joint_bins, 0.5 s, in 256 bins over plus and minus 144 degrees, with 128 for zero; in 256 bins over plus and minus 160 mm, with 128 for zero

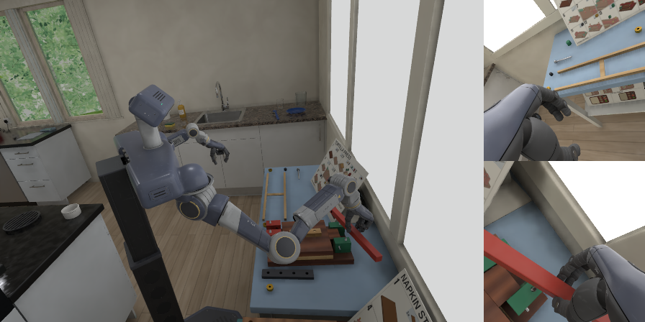R joints 47 63 -53 64 41 -84 18, 597 -389 151, -22 8 -97, 93 -28 -24, 19, tips 15 30 124, 23 64 125, 6 64 125, -10 42 56, -22 42 51. L joints 95 77 -76 115 79 -71 7, 413 361 243, 0 0 -100, -98 18 0, 42, tips 15 -18 124, 24 -75 125, 7 -76 125, -10 -40 66, -22 -39 59. Torso joints 660. Base. Camera -101 -924 887, 41 81 -43, 86 -50 -13

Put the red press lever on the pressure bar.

131 126 126 136 135 127 115 11 128 128 128 128 128 128 128 128 128 128 128 128 128 128 128 128 128 128 128 128 128 128 112 128 128 128 128 128 128 128 128 128 128 128 128 128 128 128 128 128 128 128
